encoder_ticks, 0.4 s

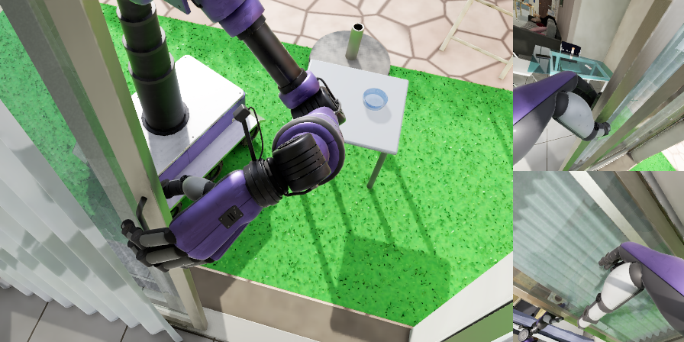R joints 39 37 -18 144 59 -58 101, 564 -56 1253, -4 99 -13, 100 4 -1, 168, tips 26 -18 216, 37 182 218, 7 183 219, -22 184 213, -49 181 180. L joints -7 43 55 115 96 -84 34, 545 653 1063, 24 -81 -53, -96 -28 0, 57, tips 26 -40 218, 36 -122 219, 7 -123 219, -22 -126 213, -48 -123 191. Torso joints 403. Camera 729 1084 1930, -40 -32 -86, -63 77 1
2490,2470,1844,3683,2714,1386,3201,168,26,-18,216,37,182,218,7,183,219,-22,184,213,-49,181,180,1971,2543,2670,3354,3141,1096,2439,57,26,-40,218,36,-122,219,7,-123,219,-22,-126,213,-48,-123,191,403

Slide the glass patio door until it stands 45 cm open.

2490,2470,1844,3683,2714,1386,3201,168,26,-18,216,37,182,218,7,183,219,-22,184,213,-49,181,180,1970,2543,2670,3355,3141,1096,2441,51,26,-39,218,36,-117,219,7,-116,219,-22,-126,213,-48,-114,191,403
